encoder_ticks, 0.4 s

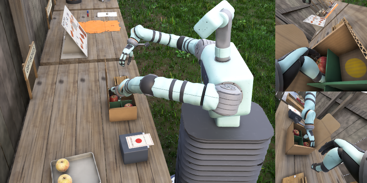R joints 22 70 4 97 130 -82 -21, 489 -370 181, 15 21 -97, 55 79 26, 40, tips 13 13 104, 17 66 106, 3 66 105. L joints 105 2 -115 60 55 -21 83, 546 -207 40, 16 -14 -98, -63 74 -21, 59, tips 12 -4 104, 18 -75 106, 3 -75 105. Torso joints 228. Base. Camera 399 1135 1008, 1 -83 -56, -100 -2 1
2293,2845,2088,3146,3532,1118,1808,40,13,13,104,17,66,106,3,66,105,3239,2072,739,2728,2670,1812,2994,59,12,-4,104,18,-75,106,3,-75,105,228,0,0,2048

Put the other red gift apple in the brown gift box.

2293,2845,2088,3146,3532,1118,1808,40,13,13,105,17,66,106,3,66,105,3239,2077,742,2735,2665,1808,2998,59,12,-4,104,18,-74,106,3,-75,105,228,0,0,2048
